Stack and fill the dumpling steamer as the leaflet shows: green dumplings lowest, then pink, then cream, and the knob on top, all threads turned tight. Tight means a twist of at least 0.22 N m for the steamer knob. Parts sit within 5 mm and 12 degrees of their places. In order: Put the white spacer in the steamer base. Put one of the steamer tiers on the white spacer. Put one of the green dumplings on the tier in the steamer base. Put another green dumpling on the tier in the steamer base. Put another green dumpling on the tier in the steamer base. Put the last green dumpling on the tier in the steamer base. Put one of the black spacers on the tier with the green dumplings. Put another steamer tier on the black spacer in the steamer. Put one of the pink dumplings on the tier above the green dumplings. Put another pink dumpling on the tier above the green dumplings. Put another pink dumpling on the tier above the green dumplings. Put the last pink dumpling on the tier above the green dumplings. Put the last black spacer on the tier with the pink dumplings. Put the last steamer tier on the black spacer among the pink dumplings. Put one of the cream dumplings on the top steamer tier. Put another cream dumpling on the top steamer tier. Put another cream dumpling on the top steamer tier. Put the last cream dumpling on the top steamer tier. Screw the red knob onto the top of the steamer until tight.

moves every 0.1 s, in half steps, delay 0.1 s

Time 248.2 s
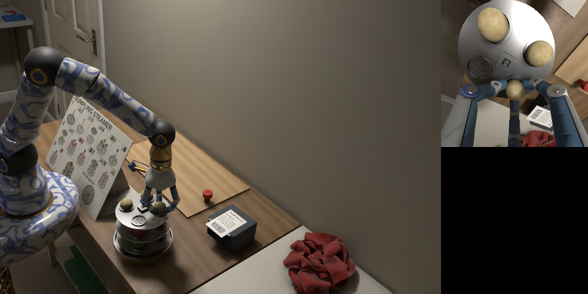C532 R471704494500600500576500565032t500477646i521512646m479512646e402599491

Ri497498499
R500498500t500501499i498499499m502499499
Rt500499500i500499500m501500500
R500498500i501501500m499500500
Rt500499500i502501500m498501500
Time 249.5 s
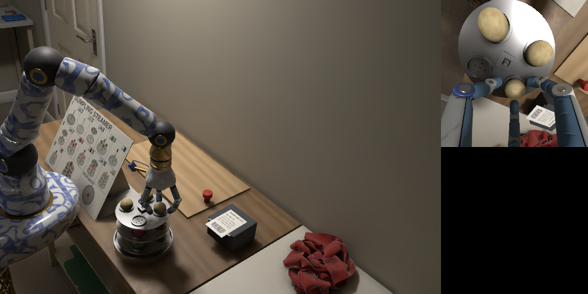C532 R471703494500600500576500565049t500467646i528516646m472516646e402599491

R504458522
R508458551
R514470577
R516488596500500500500
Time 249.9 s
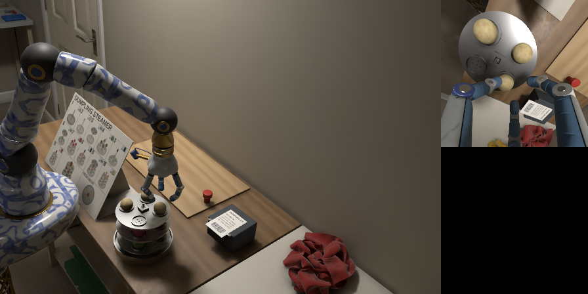C532 R473695504500600500576500565050t500467646i529516646m472516646e400597495

R518504604
R516514604
R514518603
R510518603
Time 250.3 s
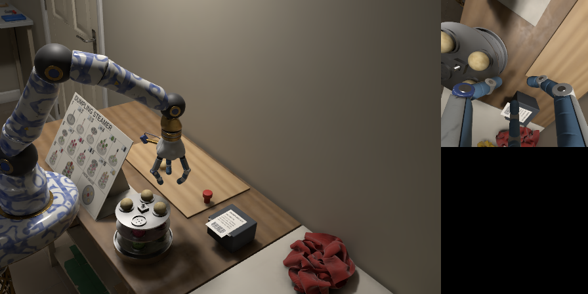C532 R476697526500600500576501565050t500467646i529516646m472516646e407600501

R506518603
R502520604
R494520604
R488520603e525520536
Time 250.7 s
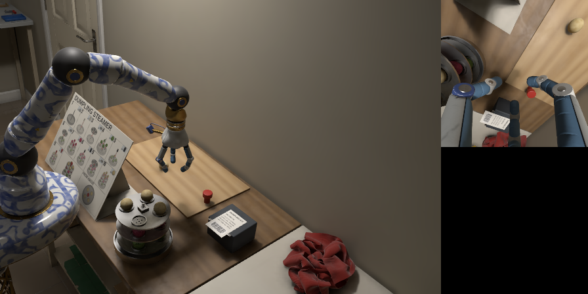C532 R477701545499600499576501565050t500467646i529516646m472516646e412604507

R482518603e523520538
R476518600
R472520600
R470522598
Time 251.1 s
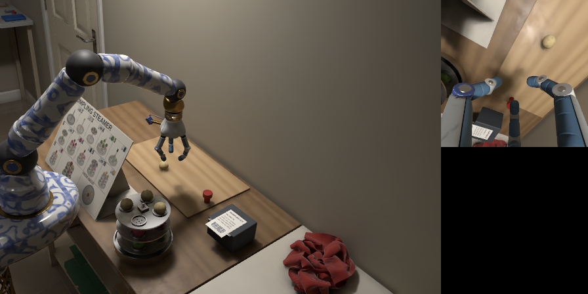C532 R471705570500600499576501565050t500467646i529516646m472516646e418609519

R468528596
R469536592
R473548582
R479564565
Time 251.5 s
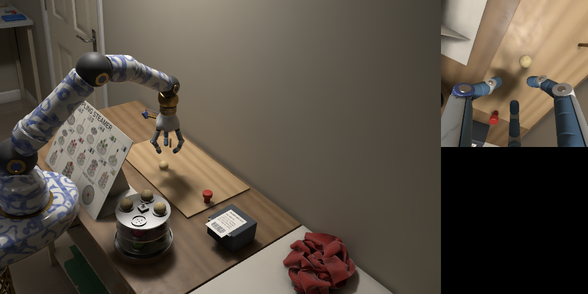C532 R465713589500600499576501565050t500467646i529516646m472516646e421616531

R487564541
R495552518
R498534504
R498516498
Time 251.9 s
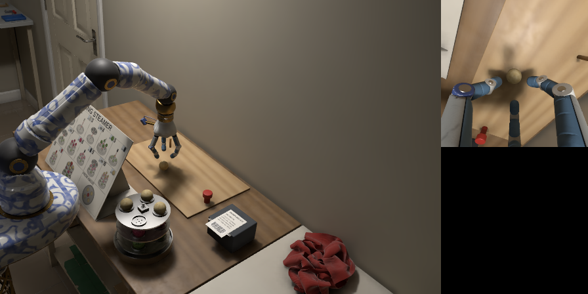C532 R463724595499600500576501565050t500467646i529516646m472516646e424621537

hold
hold
R500514500
R500530500
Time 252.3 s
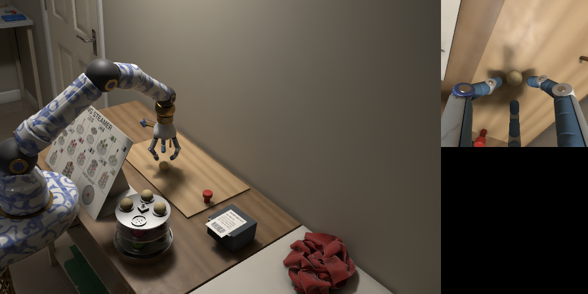C532 R463725595500600500576500565050t500467646i529516646m472516646e424621536

R498542500
R498544500
R500536500e514518503
R500526498
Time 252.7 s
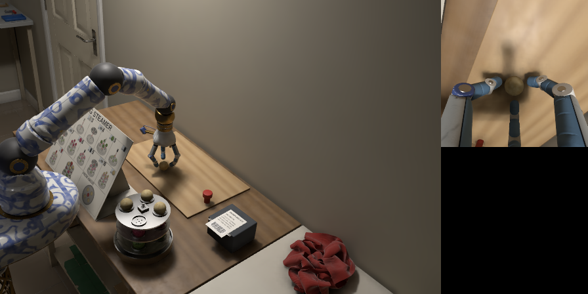C532 R463735595500600500576500565050t500467646i529516646m472516646e427626539

R500512498
hold
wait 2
Rt500505500i496498500m503498500
hold
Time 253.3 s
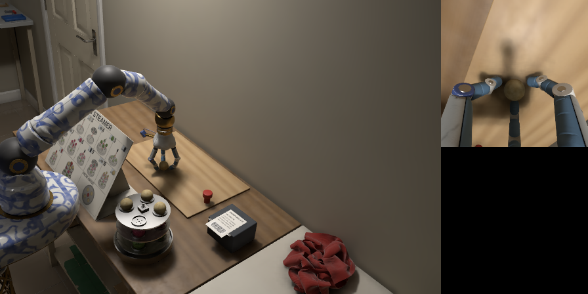C532 R463736595500600500576500565050t500467646i529516646m472516646e427627539

Ri496498500
Rt500504500i496498500m503498500
Rt500504500i496498500m503498500
Rt500504500i496498500m503498500
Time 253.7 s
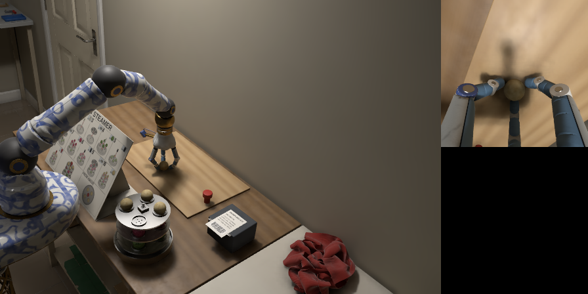C532 R463736595500600500576500565041t500472646i524514646m475514646e427627539

Rt500504500i496498500m503498500
Rt500499500i500499500m503498500
Rt500501500i499499500m500501500
Rt500504499i495496498m504498499
Rt500506498i493496497m505498498
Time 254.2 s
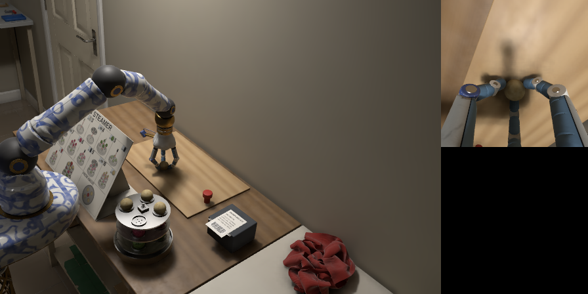C532 R463736595500600500576500565035t500475647i522513647m477513646e427627539

Rt500504499i494497498m504498499
Rt500504499m504497499
R500496500
R500486496m504497498
R503470490500498500500
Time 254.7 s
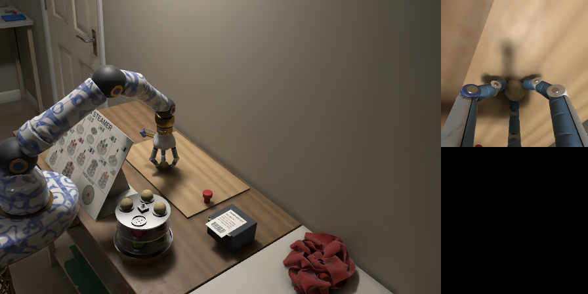C532 R463736595500600500576500565033t500476647i521512647m478512647e427626538

R510456473500494500500
R523446444500490500500
R530448422500488500500
R535452411500486500500
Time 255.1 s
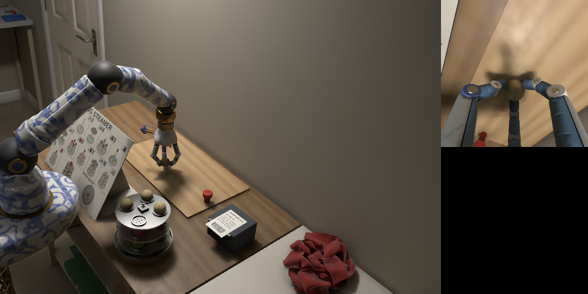C532 R466726586500600500572500569032t500476647i520512646m478512646e425619529

R535458407498484500500t500505498i495496498m505498499
R536462405498482502500i494496498m506497498
R536464405498482502500
R536466405500484500500i494496497
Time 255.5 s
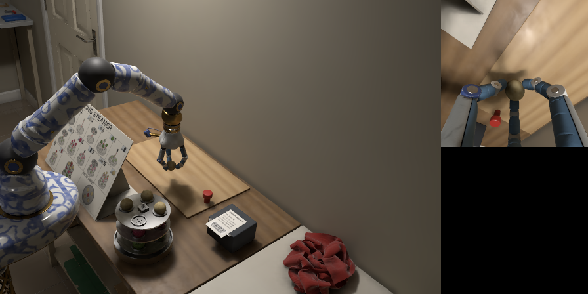C532 R473718569500600500565500576032t500477646i520512646m479512646e424614519

R530464402500484500500e489484439
R524464402498484500500e485484441
R514462401498482500500
R504462400498482502500
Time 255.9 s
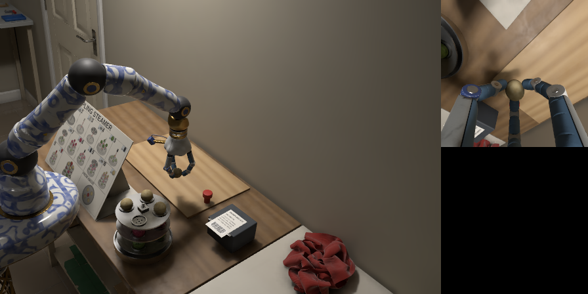C532 R480710545501600500553499585031t500477646i520512646m479512646e419608503

R492462399500482502500
R484462400500484500500
R472462403498484500500
R461464407498482502500
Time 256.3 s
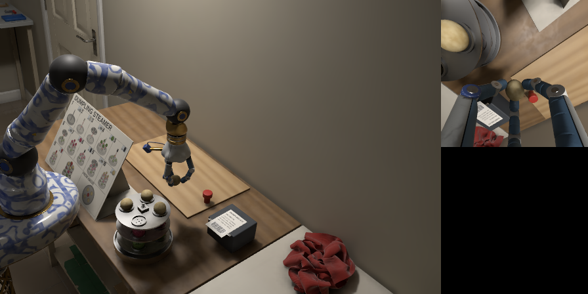C532 R479703527501600501543499590031t500477646i520511646m479512646e412604496

R457464408500482502500
R455464408500484502500t500505498i495498498m505496498
R453466408498484502500
R453468408498484502500
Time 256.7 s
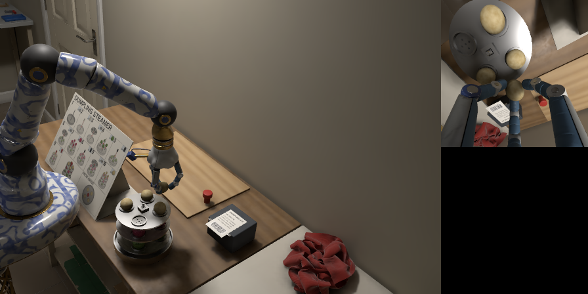C532 R469694504501600501530499595031t500477646i520512646m479512646e394596492

R453478410500484502500
R457490414500484502500
R465506433498488502500
R481524462498494502500
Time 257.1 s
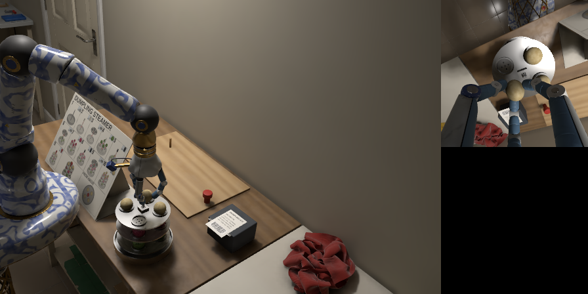C532 R459691486500600501518499598031t500477646i520512646m479512646e385593493

R493524485t500504499i496497499m505498498
R498514496t500503499i497498500m504498499
hold
Ri497498499
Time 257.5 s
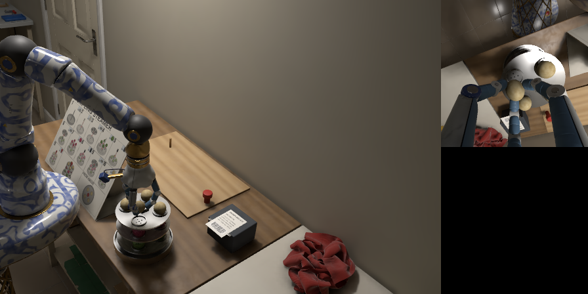C532 R457695482500600500517500599031t500477646i520512647m479512646e386594492

hold
R500510500
R500530500
R498542498
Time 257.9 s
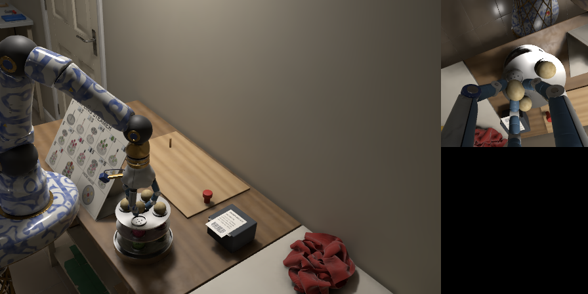C532 R457695482500600500517500599031t500477646i520512647m479512646e387594492

R498540498
R500526500i495497498m505497498e509504483
Rt500504498i494497497m506496497
R500502500t500503499i496498498m504497498
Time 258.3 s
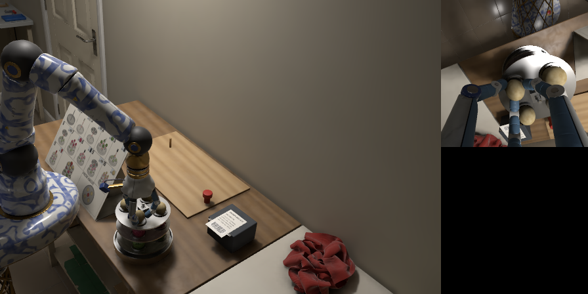C532 R457703482500600500517500599031t500477646i520512647m479512646e390595488

hold
Ri497498499m503498499
Rt500502499i498499499m502499499
Rt500501500i499500500m501500500
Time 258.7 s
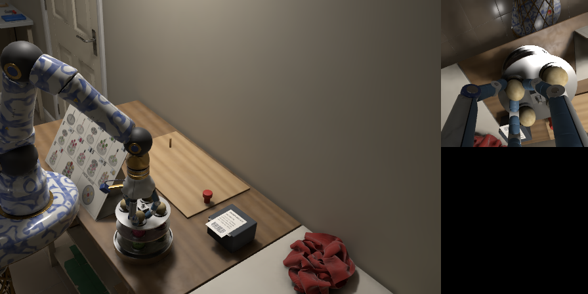C532 R457704482500600500517500599031t500477646i520512646m479512646e390595488

Rt500499500i501500500m499500500
Rt500498500i501501500m499501500
Rt500497500i502501500m498501500
Rt500497500i503501500m497502500
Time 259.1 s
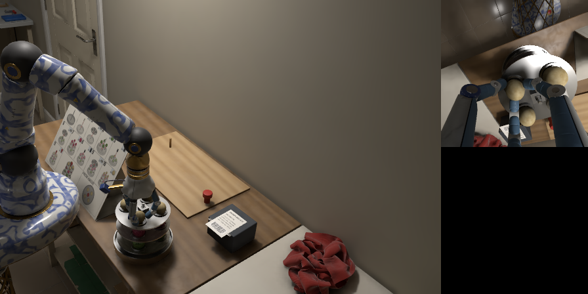C532 R457704482500600500517500599034t500476647i521513647m477512646e390595488

Rt500494500i506503500m495503500
hold
Rt500496500
hold
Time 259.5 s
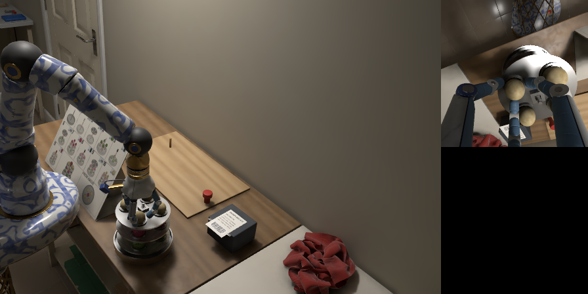C532 R457703482500600500517500599044t500470647i526515647m473515646e390595488

R500488500
R500470500
R505452508500498500500
R518438524500494500500
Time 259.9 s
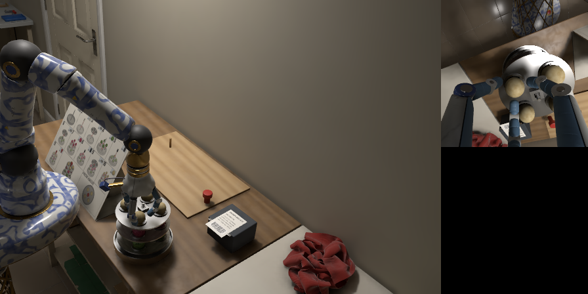C532 R457699482500600500517500599048t500468647i527516647m472515646e388594490

R535444545500492500500
R549468564500490500500
R560494577500488500500
R562512581502488500500
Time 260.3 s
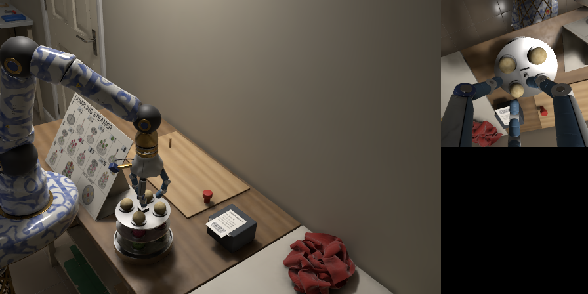C532 R464690491500600499512501599048t500468647i527516647m472515646e390594491

R562522581502488500500
R560528581500488498500
R562530581500488498500
R562530581500488498500
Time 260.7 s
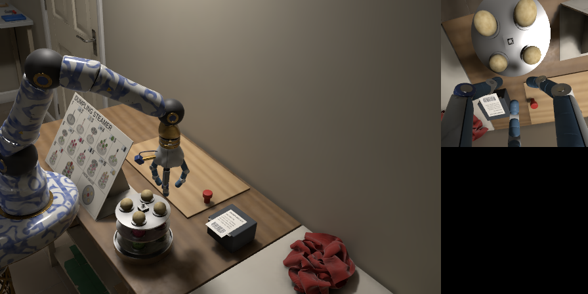C532 R477694508499600500502500600048t500468647i527516647m472516646e404600490

R560530579502488498500e573546514
R560530579502488498500e571550520
R560530579500488498500e570552530
R560532581500488498500
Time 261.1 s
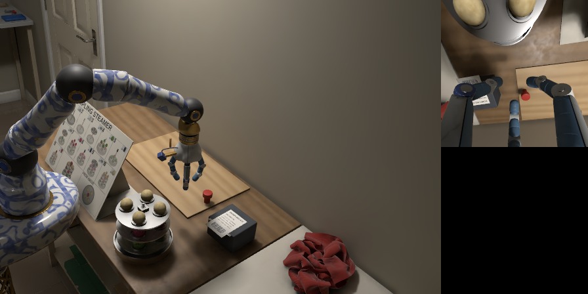C532 R491701527499600500493500600048t500468647i527516647m472516646e424613495

R558540577500490498500
R556548573500490498500
R549558562500490496500
R536570547502492496500
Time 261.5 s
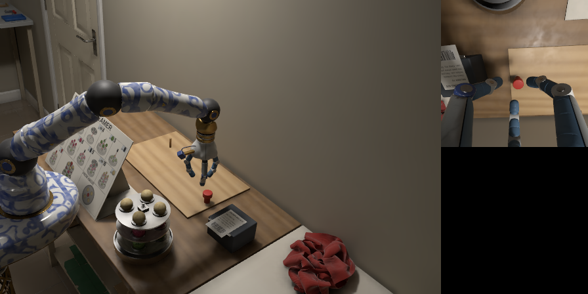C532 R503710544499600499485500599048t500468647i527516647m472516646e437627506

R522568530
R511554513500498498500
R504534502
hold
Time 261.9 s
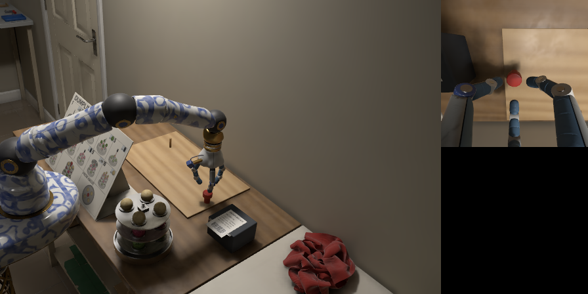C532 R507722549499600500482500598048t500468647i527516647m472516646e441634509

hold
hold
R500516498
R498534498
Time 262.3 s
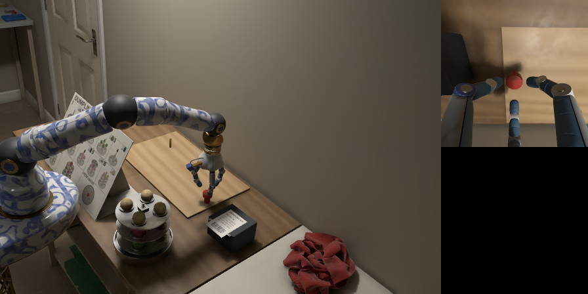C532 R508724549500600500482500598048t500468647i527516647m472516646e442635509

R498538498
R498528500
R498516500
hold
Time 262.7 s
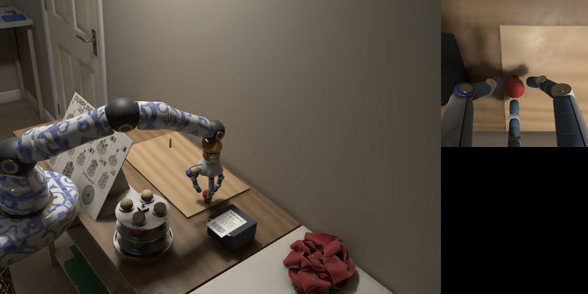C532 R507731549500600500482500598048t500468647i527516647m472516646e443638509

hold
hold
Rt500505500i496497500m504498500
hold
Rt500505500i496497500
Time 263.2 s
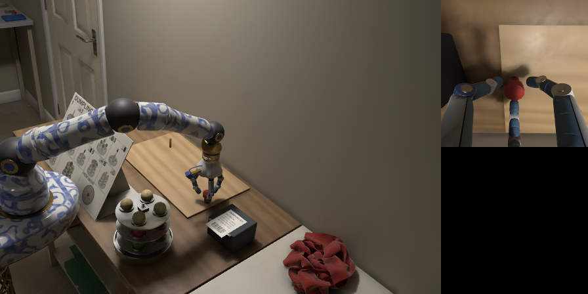C532 R507731549500600500482500598046t500469647i527516647m473515646e443638509

Rt500505500i495498500m504498500
Rt500505500i495498500m504498500
Rt500505500i495498500
Rt500505500i495497500m504498500
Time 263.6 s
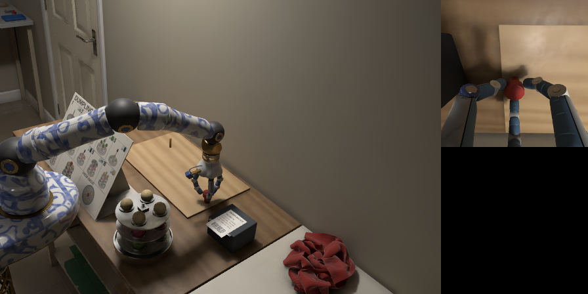C532 R507731549500600500482500598034t500476647i521513647m477513646e443638509

Rt500502499i497498499m502499499
Rt500506497i492495496m508496497
Rt500510495i487492493m513493494
R500490500t500511495i486492493m514492494
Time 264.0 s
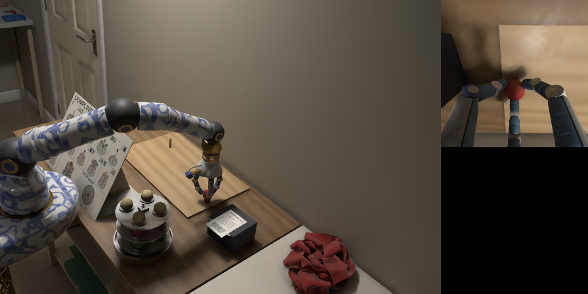C532 R507731549500600500482500598030t500478646i519512647m479512646e443638509

R500474498
R491454489500498500500
R480434476500496500500
R465428463500492500500
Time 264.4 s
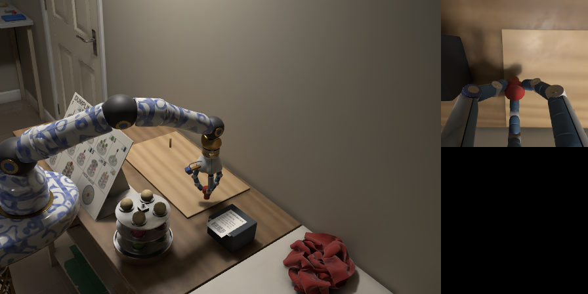C532 R506724547500600500481500598029t500478646i519512646m479512646e441634508

R454432450500490500500e456436450
R446440442500490502500
R443446437500488502500
R441450435500488502500
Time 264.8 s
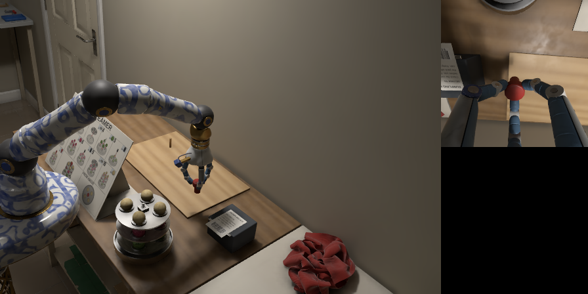C532 R495709535501600500473500596029t500478646i519512646m479512646e428617496

R441452433500488502500
R441454433500488502500
R439454435500488504500
R439454433500488504500
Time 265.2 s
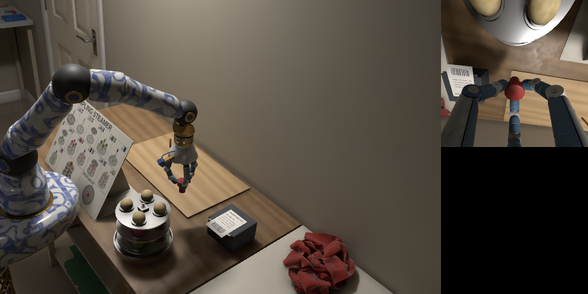C532 R482699521501600500465500593029t500478646i519512646m479512646e413605489

R441454433500486502500
R439454433500486502500
R439456433500488502500
R441458435500488502500
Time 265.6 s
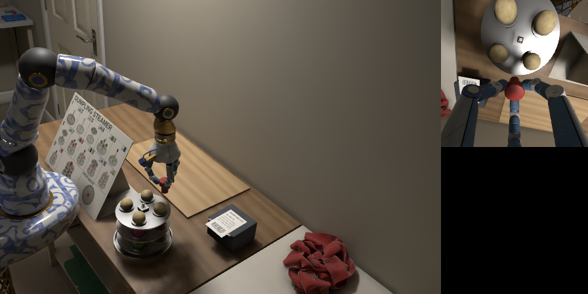C532 R471691508501600500457500590029t500478646i519512646m479512646e400598488

R445462439500488502500
R454474450500490504500
R467490463
R482500476500496502500
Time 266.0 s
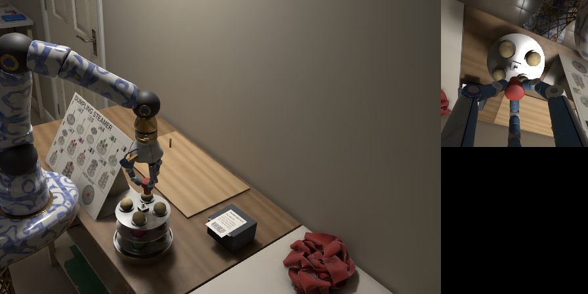C532 R460684496500600500450500587029t500478646i519512646m479512646e383592495

hold
hold
hold
R498512498502500502500
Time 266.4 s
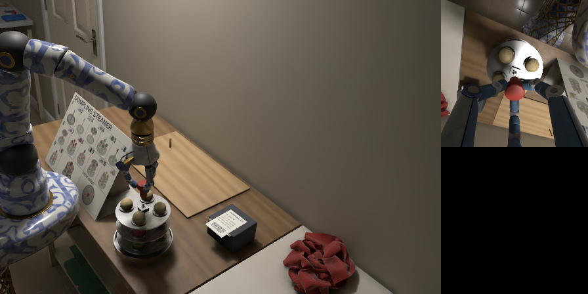C532 R459685495500600500449500586029t500478646i519512646m479512646e383592495

R496526496506500502500
R498528496506500502500
R500524498
R500514500
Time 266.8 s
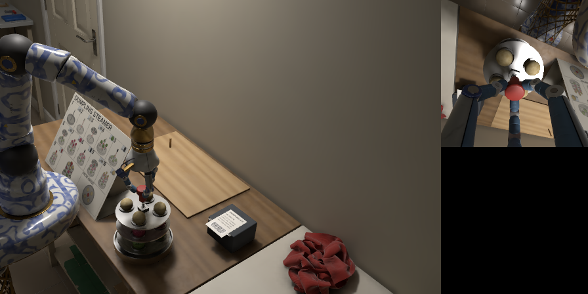C532 R458689494498600503449496586029t500478646i519512646m479512646e385593492

R500504500
hold
hold
R500500500
R500502500
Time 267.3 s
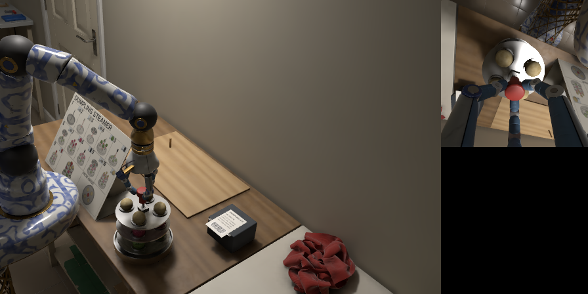C532 R458691494498600503449496586029t500478646i519512646m479512646e386593491

R500506500e501502490
R500508500
R500508500
R500508500
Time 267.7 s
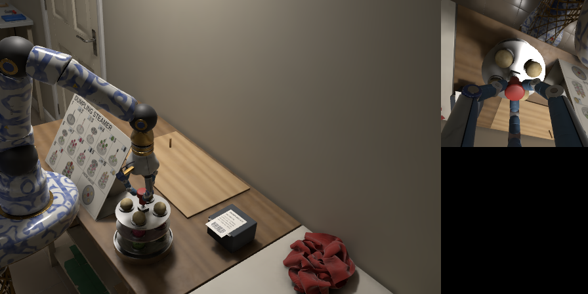C532 R458692494498600503449496586029t500478646i519512646m479512646e386594490

R500510500i488491493m513491493
R500510500
R500508500
R498508500
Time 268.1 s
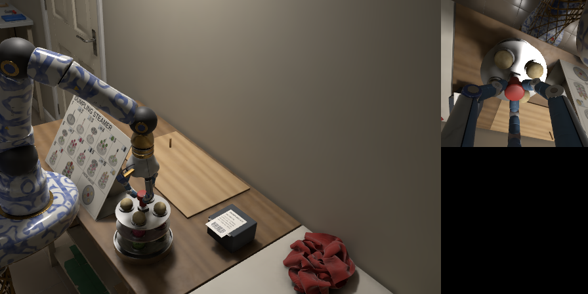C532 R458694494498600503449496586029t500478646i519511646m479511646e387594489

R498508500
hold
R500498498
hold
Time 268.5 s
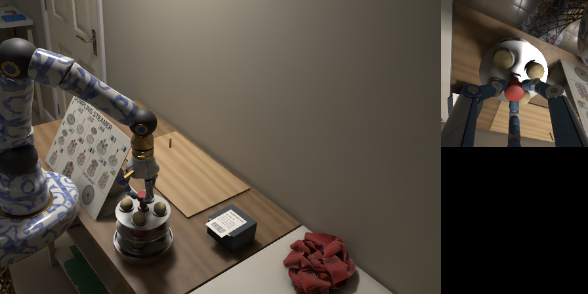C532 R458695495498600503449496586029t500478646i519511646m479512646e387594489

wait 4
R500500500496500498500t500509497i489492495m513493495
R500500500494508498500
R500500502494544498500t500508497i490493495m512493495
R498500502498582500500m511493495
